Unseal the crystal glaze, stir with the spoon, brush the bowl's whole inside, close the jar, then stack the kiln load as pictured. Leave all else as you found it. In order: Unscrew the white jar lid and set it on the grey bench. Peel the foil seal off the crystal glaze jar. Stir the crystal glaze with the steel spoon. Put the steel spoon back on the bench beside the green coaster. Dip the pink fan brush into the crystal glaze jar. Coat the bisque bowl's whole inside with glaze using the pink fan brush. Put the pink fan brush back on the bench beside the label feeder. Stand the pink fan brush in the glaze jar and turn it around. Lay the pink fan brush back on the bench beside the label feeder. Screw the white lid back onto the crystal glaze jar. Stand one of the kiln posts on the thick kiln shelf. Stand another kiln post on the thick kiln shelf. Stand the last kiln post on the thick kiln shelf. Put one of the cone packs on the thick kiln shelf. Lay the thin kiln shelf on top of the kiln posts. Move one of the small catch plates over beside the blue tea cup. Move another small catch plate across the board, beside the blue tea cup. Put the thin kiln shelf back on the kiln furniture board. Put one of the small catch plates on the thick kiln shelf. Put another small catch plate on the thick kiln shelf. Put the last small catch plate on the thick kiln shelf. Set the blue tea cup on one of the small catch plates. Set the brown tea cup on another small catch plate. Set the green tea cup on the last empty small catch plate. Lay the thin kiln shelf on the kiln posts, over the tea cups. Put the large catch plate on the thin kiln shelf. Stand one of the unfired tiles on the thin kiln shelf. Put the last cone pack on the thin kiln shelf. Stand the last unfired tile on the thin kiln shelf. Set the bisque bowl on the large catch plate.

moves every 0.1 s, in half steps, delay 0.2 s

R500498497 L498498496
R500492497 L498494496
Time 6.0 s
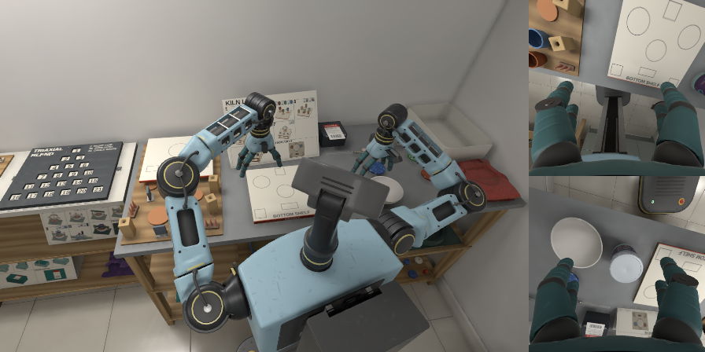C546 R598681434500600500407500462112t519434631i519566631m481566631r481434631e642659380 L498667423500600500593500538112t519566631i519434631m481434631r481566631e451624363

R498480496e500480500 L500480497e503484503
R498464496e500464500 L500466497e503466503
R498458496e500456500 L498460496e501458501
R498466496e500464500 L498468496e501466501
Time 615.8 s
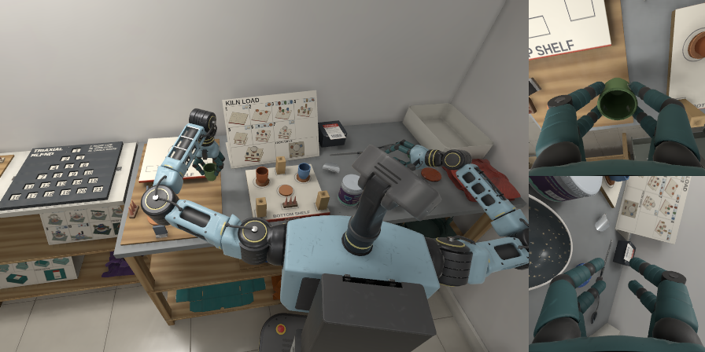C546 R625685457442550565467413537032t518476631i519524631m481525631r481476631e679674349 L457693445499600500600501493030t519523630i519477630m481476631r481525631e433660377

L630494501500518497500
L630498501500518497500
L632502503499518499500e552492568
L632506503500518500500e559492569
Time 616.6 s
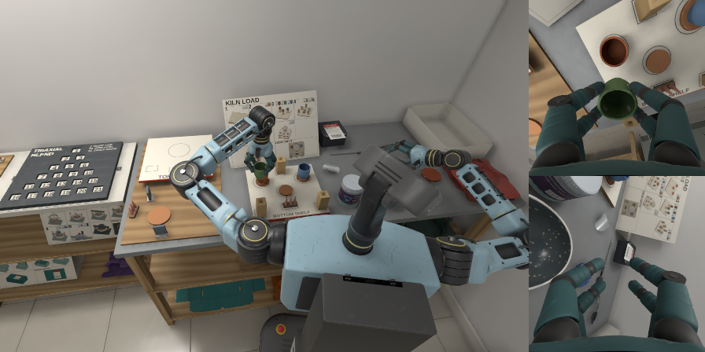C546 R626685457442550565467413537032t518476631i519524631m481525631r481476631e679674349 L504694447499600500596501471030t519523630i519477630m481476631r481525631e451658400

L588556501
L550578499501504499500
L518574498
L503558497
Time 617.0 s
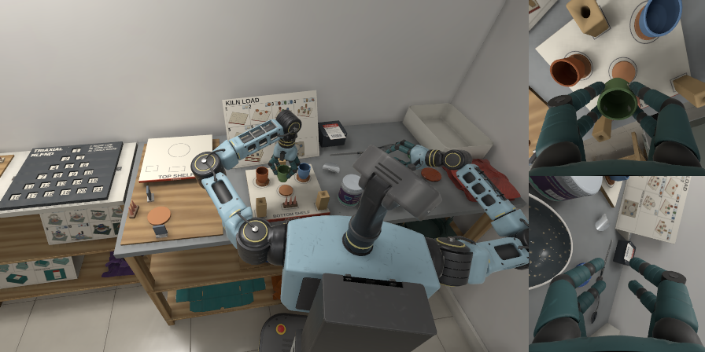C546 R626685457442550565467413537032t518476631i519524631m481525631r481476631e679674349 L524701448499600499593501464030t519523630i519477630m481476631r481525631e461660407

L499540499
L499530499
L499518499
L499508499
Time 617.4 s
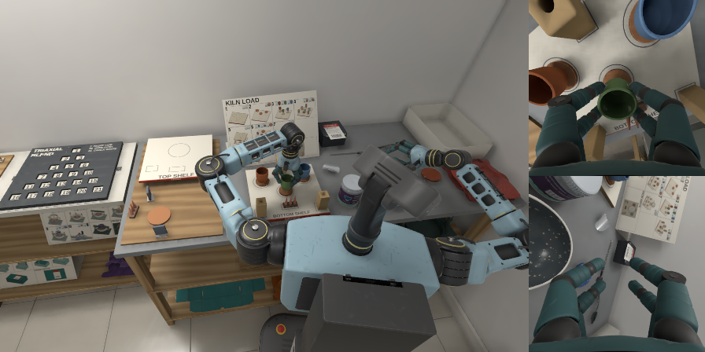C546 R626685457442550565467413537032t518476631i519524631m481525631r481476631e679674349 L525711448500600500593500464030t519523630i519477630m481476631r481525631e461664407

hold
hold
hold
hold
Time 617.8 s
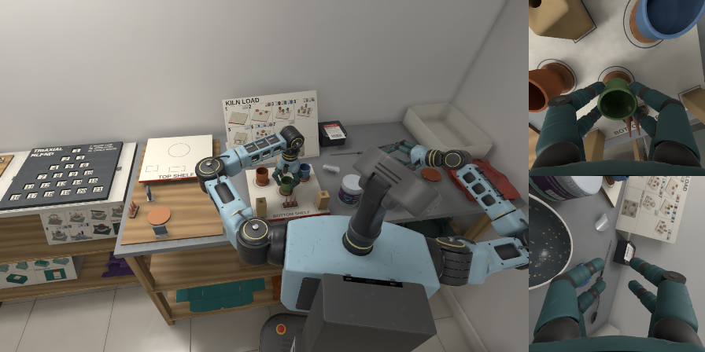C546 R626685457442550565467413537032t518476631i519524631m481525631r481476631e679674349 L525713448500600500593500464030t519523630i519477630m481476631r481525631e461665407

hold
L497500497
hold
hold
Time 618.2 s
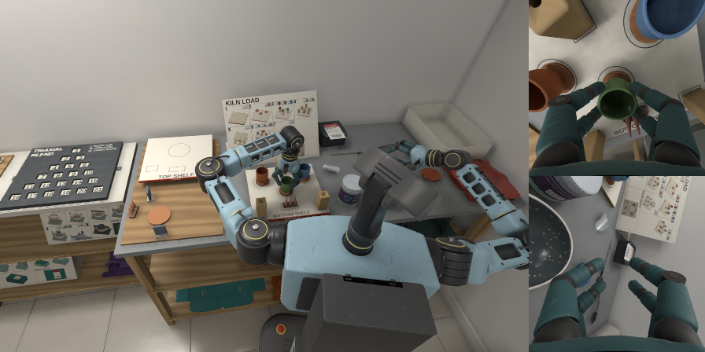C546 R626685457442550565467413537032t518476631i519524631m481525631r481476631e679674349 L525713448500600500593500464030t519523630i519477630m481476631r481525631e461665407

hold
Lt500496499i500506498m500507498r500492498
Lt500499500i500501500m500501500r500499500
Lt500502500i500498500m500498500r500502500
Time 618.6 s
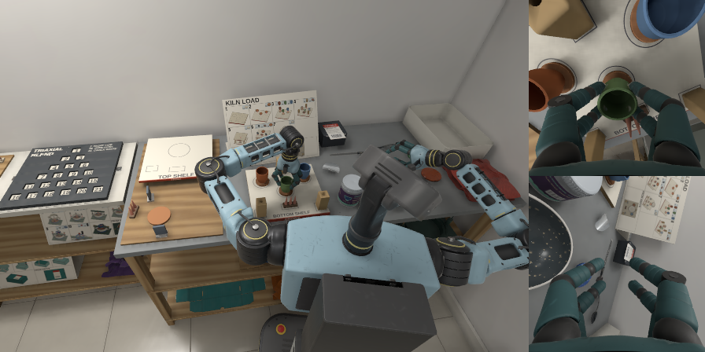C546 R626685457442550565467413537032t518476631i519524631m481525631r481476631e679674349 L525713448500600500593500464030t519523630i519477630m481476631r481525631e460665407

Lt500504500i500496500m500496500r500504500
Lt500510500i500490500m500491500r500509500
Lt499511500i500489500m500490500r500510500
Lt499507500i500492500m500493500r500506500
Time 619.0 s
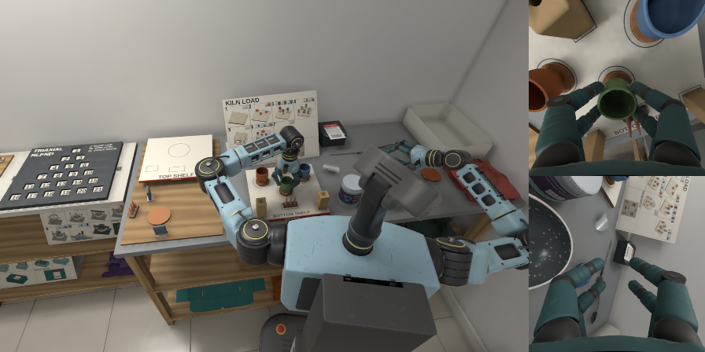C546 R626685457442550565467413537032t518476631i519524631m481525631r481476631e679674349 L525713448500600500593500464039t519528630i519473631m481472631r481529631e461665407

hold
L499492499m500499500
L499480499
L499464499
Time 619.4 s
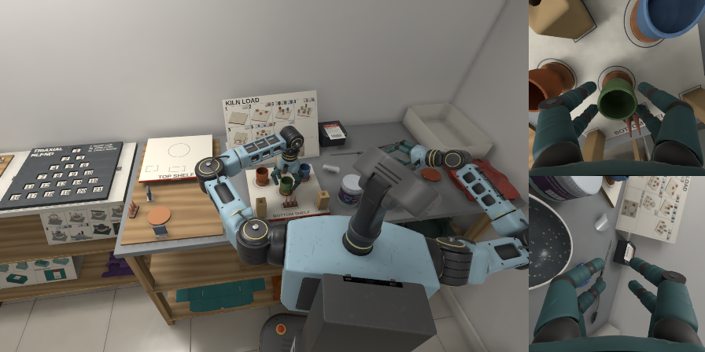C546 R626685457442550565467413537032t518476631i519524631m481525631r481476631e679674349 L525713448500600500593500464054t518535630i519465631m481465631r481535631e460665407

L499448499
L500448497
L500464497
hold
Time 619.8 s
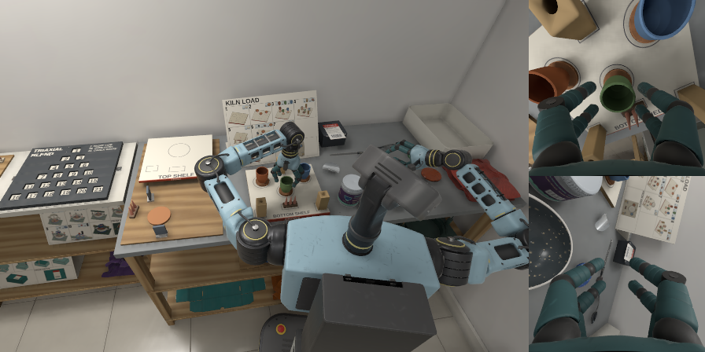C546 R626685457442550565467413537032t518476631i519524631m481525631r481476631e679674349 L525705448500600500593500464054t518535630i519465631m481465631r481535631e461662407

hold
hold
hold
hold
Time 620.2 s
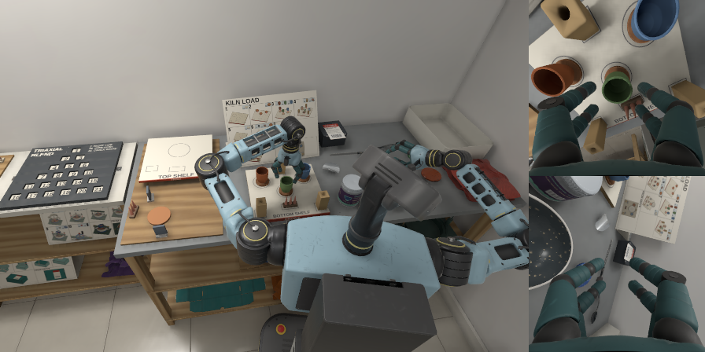C546 R626685457442550565467413537032t518476631i519524631m481525631r481476631e679674349 L525703448500600500593500464054t518535630i519465631m481465631r481535631e461661407

hold
hold
hold
hold
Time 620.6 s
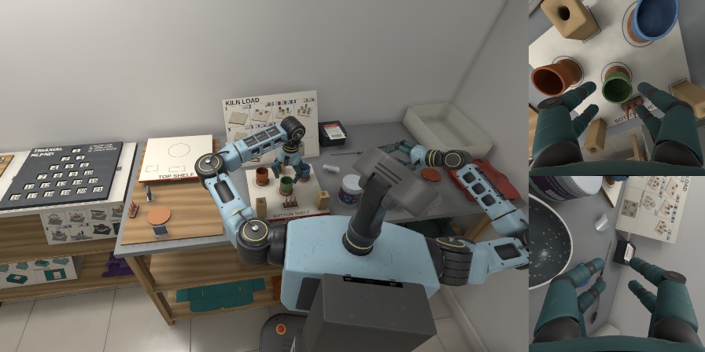C546 R626685457442550565467413537032t518476631i519524631m481525631r481476631e679674349 L525703448500600500593500464054t518535630i519465631m481465631r481535631e461661407

hold
hold
hold
hold
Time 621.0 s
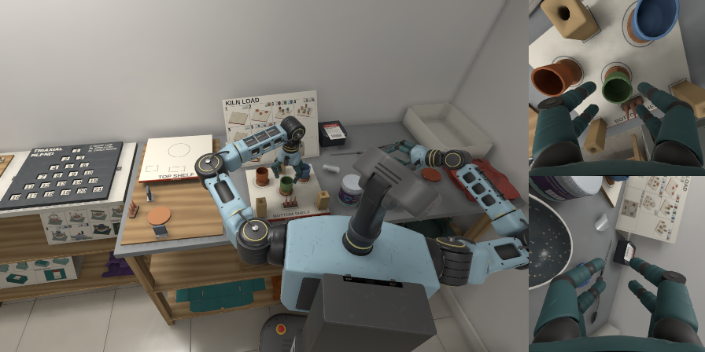C546 R626685457442550565467413537032t518476631i519524631m481525631r481476631e679674349 L525703448500600500593500464054t518535630i519465631m481465631r481535631e461661407

hold
hold
hold
hold
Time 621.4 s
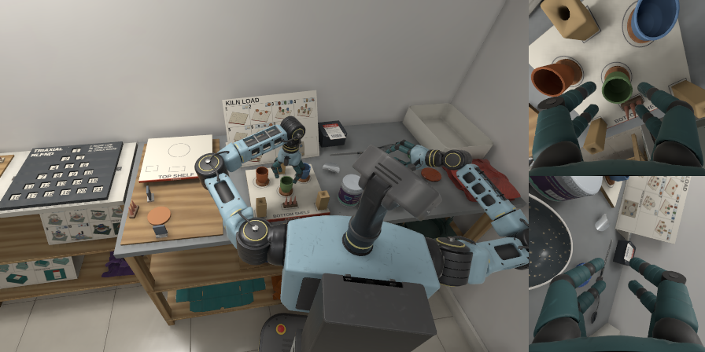C546 R626685457442550565467413537032t518476631i519524631m481525631r481476631e679674349 L525703448500600500593500464054t518535630i519465631m481465631r481535631e461661407

hold
hold
hold
hold
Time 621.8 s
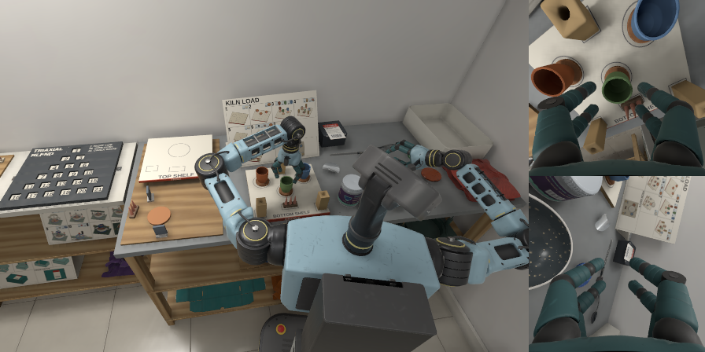C546 R626685457442550565467413537032t518476631i519524631m481525631r481476631e679674349 L525703448500600500593500464054t518535630i519465631m481465631r481535631e461661407

hold
hold
hold
hold
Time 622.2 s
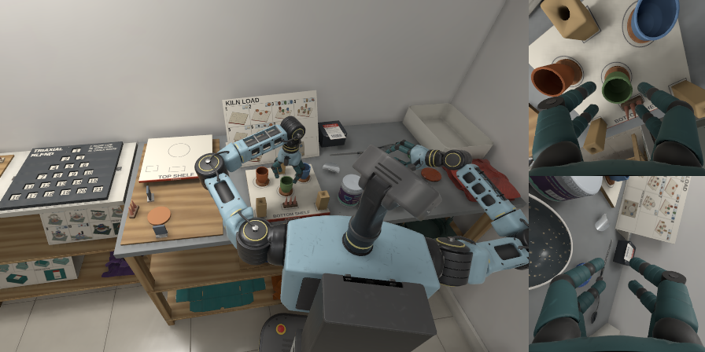C546 R626685457442550565467413537032t518476631i519524631m481525631r481476631e679674349 L525703448500600500593500464054t518535630i519465631m481465631r481535631e461661407

hold
hold
hold
hold
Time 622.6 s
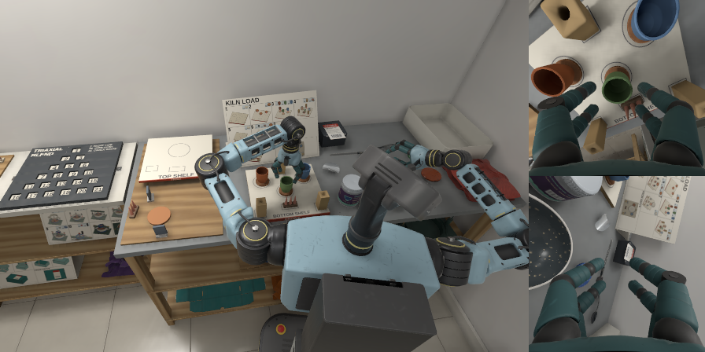C546 R626685457442550565467413537032t518476631i519524631m481525631r481476631e679674349 L525703448500600500593500464054t518535630i519465631m481465631r481535631e461661407

hold
hold
hold
hold
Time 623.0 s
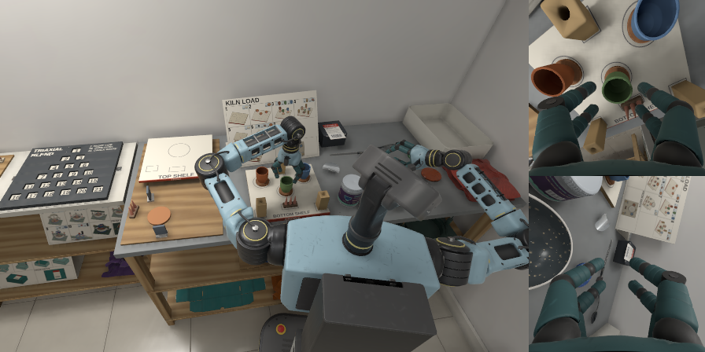C546 R626685457442550565467413537032t518476631i519524631m481525631r481476631e679674349 L525703448500600500593500464054t518535630i519465631m481465631r481535631e461661407

hold
hold
hold
hold
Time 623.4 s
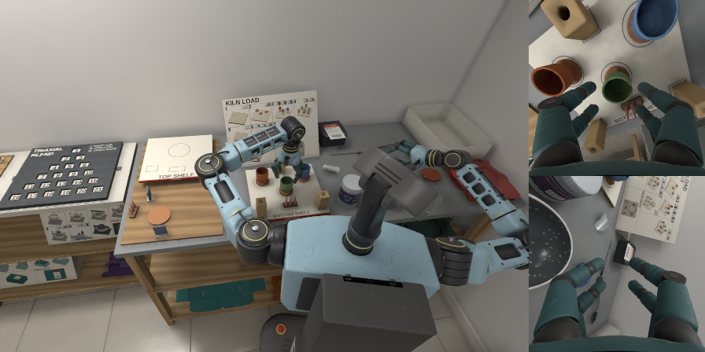C546 R626685457442550565467413537032t518476631i519524631m481525631r481476631e679674349 L525703448500600500593500464054t518535630i519465631m481465631r481535631e461661407

hold
hold
hold
hold
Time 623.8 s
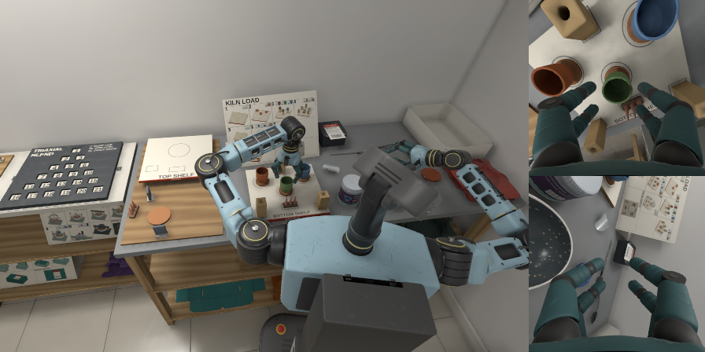C546 R626685457442550565467413537032t518476631i519524631m481525631r481476631e679674349 L525703448500600500593500464054t518535630i519465631m481465631r481535631e461661407

hold
hold
hold
hold
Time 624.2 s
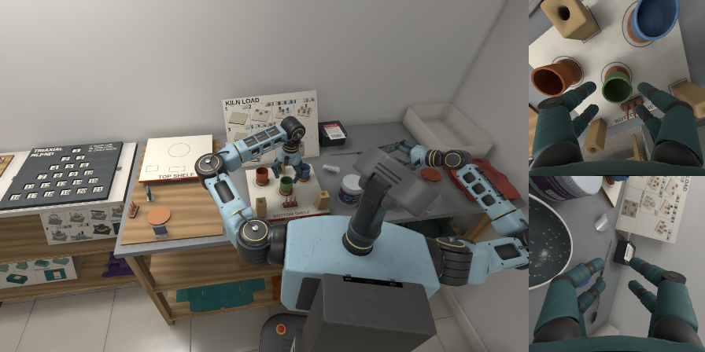C546 R626685457442550565467413537032t518476631i519524631m481525631r481476631e679674349 L525703448500600500593500464054t518535630i519465631m481465631r481535631e461661407

hold
hold
hold
hold
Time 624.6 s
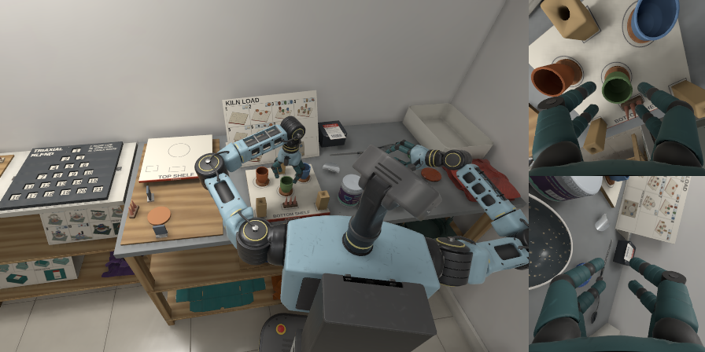C546 R626685457442550565467413537032t518476631i519524631m481525631r481476631e679674349 L525703448500600500593500464054t518535630i519465631m481465631r481535631e461661407

hold
hold
hold
hold
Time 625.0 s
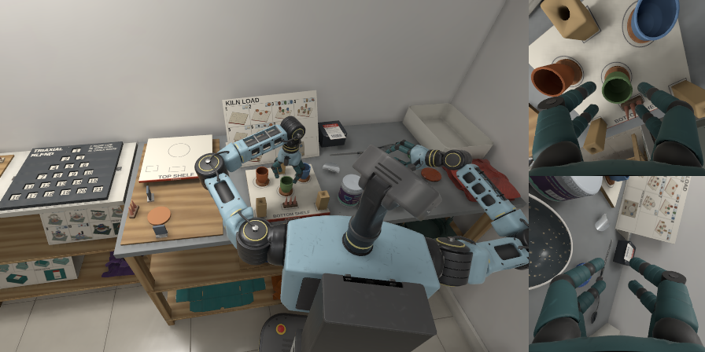C546 R626685457442550565467413537032t518476631i519524631m481525631r481476631e679674349 L525703448500600500593500464054t518535630i519465631m481465631r481535631e461661407

hold
hold
hold
hold
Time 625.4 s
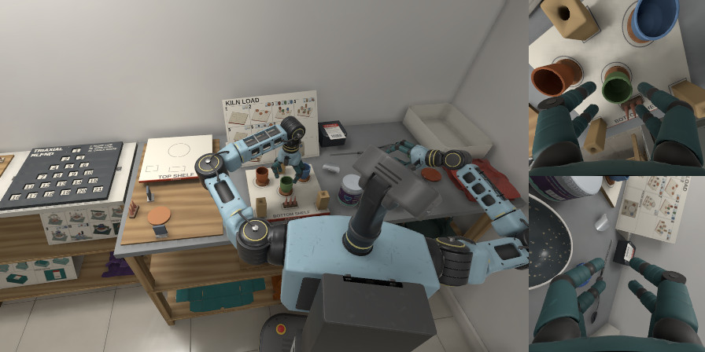C546 R626685457442550565467413537032t518476631i519524631m481525631r481476631e679674349 L525703448500600500593500464054t518535630i519465631m481465631r481535631e461661407

hold
hold
hold
hold
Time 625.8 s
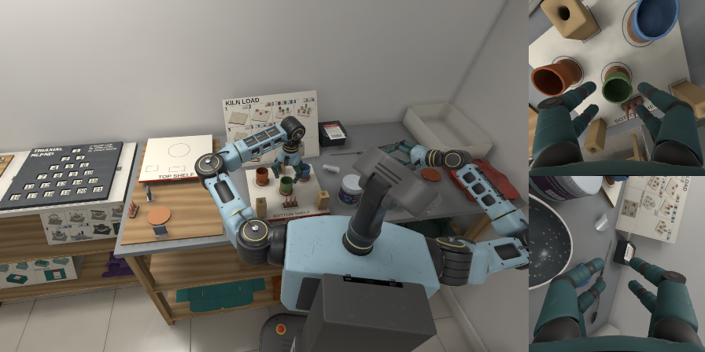C546 R626685457442550565467413537032t518476631i519524631m481525631r481476631e679674349 L525703448500600500593500464054t518535630i519465631m481465631r481535631e461661407

hold
hold
hold
hold
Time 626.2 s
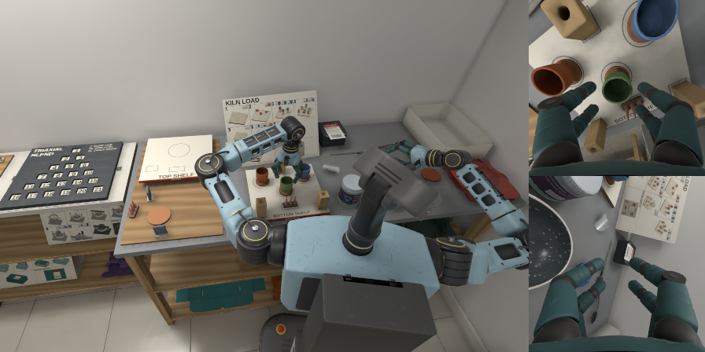C546 R626685457442550565467413537032t518476631i519524631m481525631r481476631e679674349 L525703448500600500593500464054t518535630i519465631m481465631r481535631e461661407

hold
hold
hold
hold
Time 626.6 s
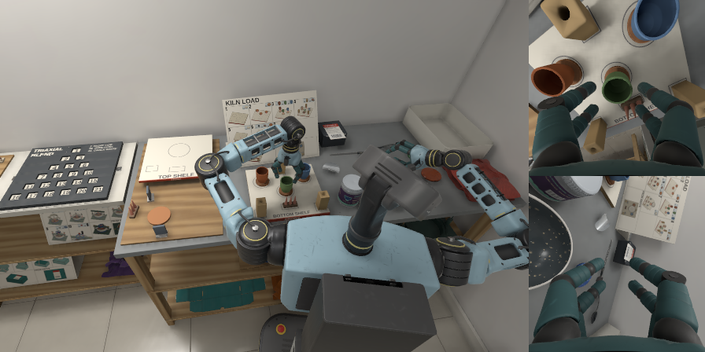C546 R626685457442550565467413537032t518476631i519524631m481525631r481476631e679674349 L525703448500600500593500464054t518535630i519465631m481465631r481535631e461661407

hold
hold
hold
hold
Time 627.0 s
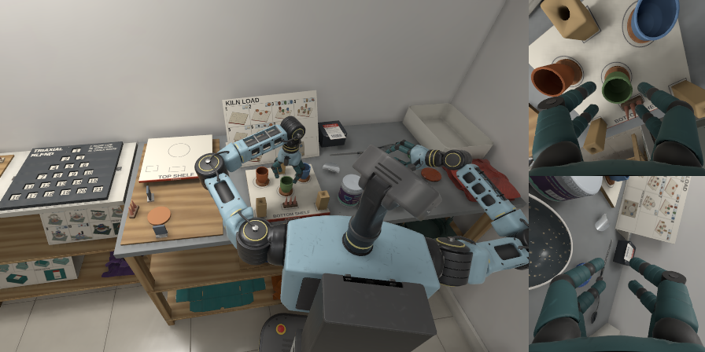C546 R626685457442550565467413537032t518476631i519524631m481525631r481476631e679674349 L525703448500600500593500464054t518535630i519465631m481465631r481535631e461661407

hold
hold
hold
hold
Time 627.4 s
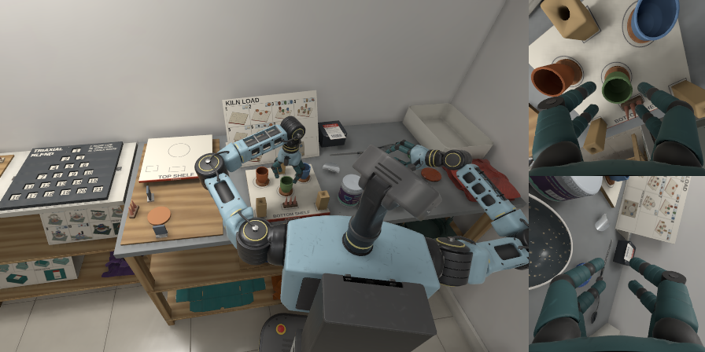C546 R626685457442550565467413537032t518476631i519524631m481525631r481476631e679674349 L525703448500600500593500464054t518535630i519465631m481465631r481535631e461661407

hold
hold
hold
hold
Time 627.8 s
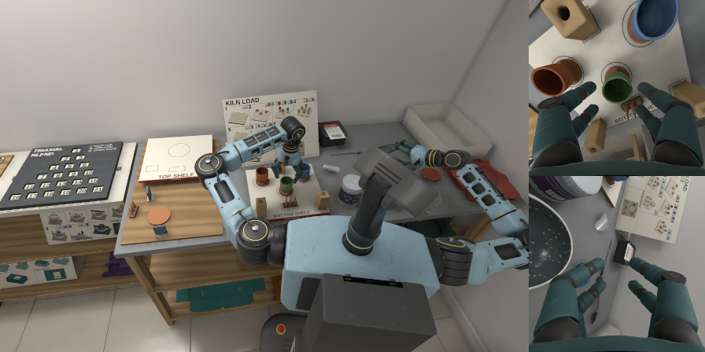C546 R626685457442550565467413537032t518476631i519524631m481525631r481476631e679674349 L525703448500600500593500464054t518535630i519465631m481465631r481535631e461661407

hold
hold
hold
hold
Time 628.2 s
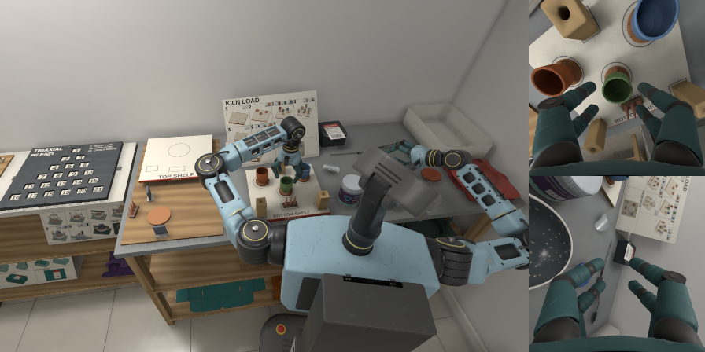C546 R626685457442550565467413537032t518476631i519524631m481525631r481476631e679674349 L525703448500600500593500464054t518535630i519465631m481465631r481535631e461661407

hold
hold
hold
hold
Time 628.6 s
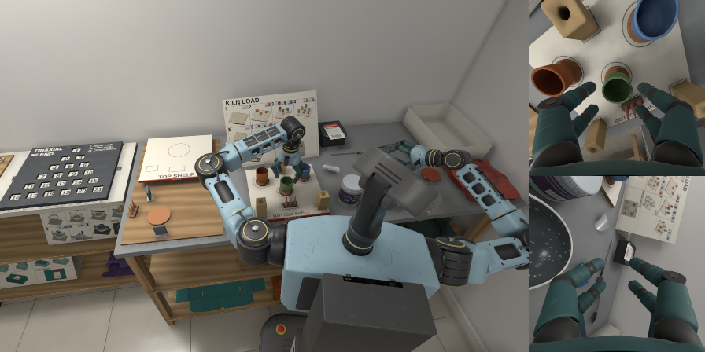C546 R626685457442550565467413537032t518476631i519524631m481525631r481476631e679674349 L525703448500600500593500464054t518535630i519465631m481465631r481535631e461661407

hold
hold
hold
hold
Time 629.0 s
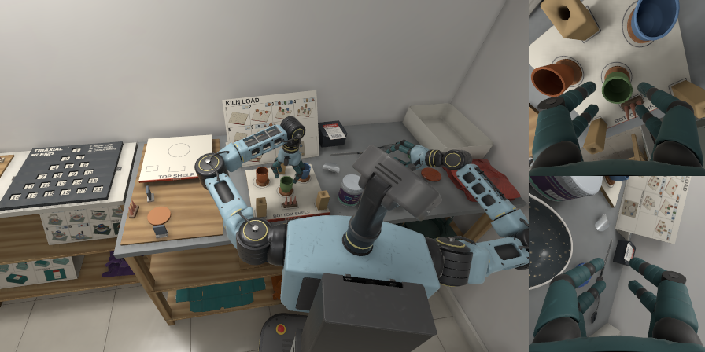C546 R626685457442550565467413537032t518476631i519524631m481525631r481476631e679674349 L525703448500600500593500464054t518535630i519465631m481465631r481535631e461661407

hold
hold
hold
hold
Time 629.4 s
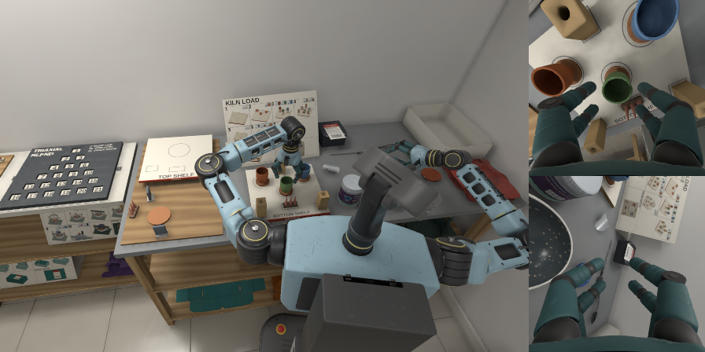C546 R626685457442550565467413537032t518476631i519524631m481525631r481476631e679674349 L525703448500600500593500464054t518535630i519465631m481465631r481535631e461661407

hold
hold
hold
hold
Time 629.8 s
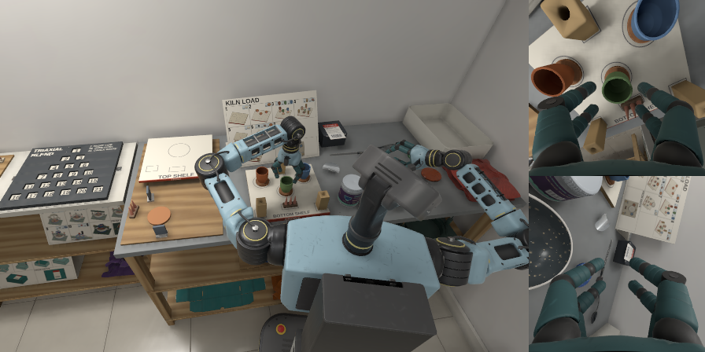C546 R626685457442550565467413537032t518476631i519524631m481525631r481476631e679674349 L525703448500600500593500464054t518535630i519465631m481465631r481535631e461661407

hold
hold
hold
hold
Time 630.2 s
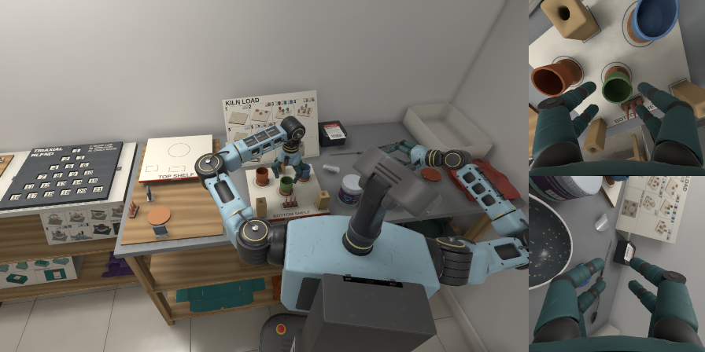C546 R626685457442550565467413537032t518476631i519524631m481525631r481476631e679674349 L525703448500600500593500464054t518535630i519465631m481465631r481535631e461661407

L496496507500472492500t500492500i500508500m500508500r500492500
L494492516499446483500t500488500i500512500m500512500r500488500
L493488523497426479500t500499500i500502500m500502500r500498500
L491488525496422478500t500496500i500507499m500508499r500492499
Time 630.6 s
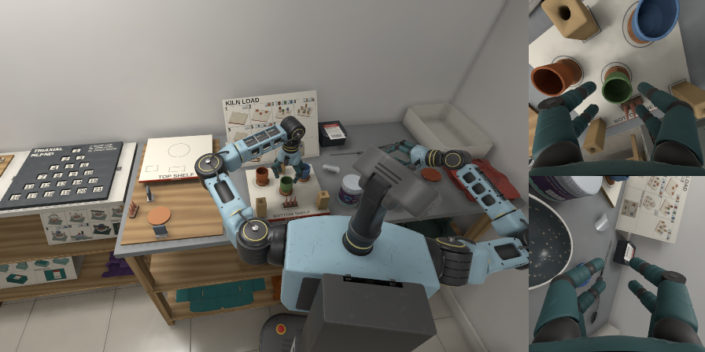C546 R626685457442550565467413537032t518476631i519524631m481525631r481476631e679674349 L525703448503600500596497473048t518531631i519468631m481468631r481532631e460661407

L491488525493422478500t500500501i500501500m500501500r500499500
L494488524490422478500t500494500i500507499m500508499r500492499
L494488524487422478500t500496500i500503500m500503500r500497500e485502492
L494488524486422477500i500504500m500504500r500496500e485502489
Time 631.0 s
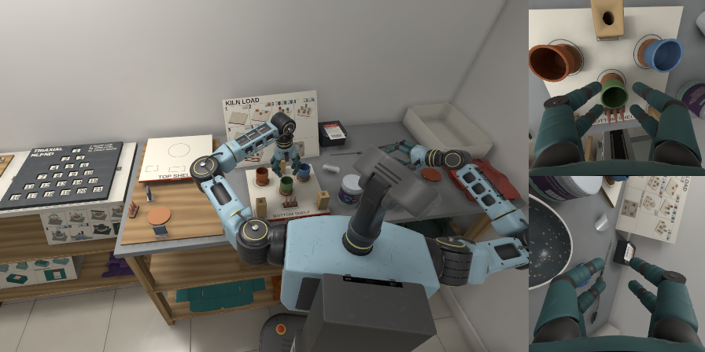C546 R626685457442550565467413537032t518476631i519524631m481525631r481476631e679674349 L524701454518598501595482527035t518526631i519474630m481475631r481525631e457663405

L494488524484424475500t500494498i500509498m500509498r500491498e484500491
L493490523482424476500t500499500i500501500m500502500r500498500
L493488523482426476500t500501501i500499501m500498501r500502501
L494488524479426476500
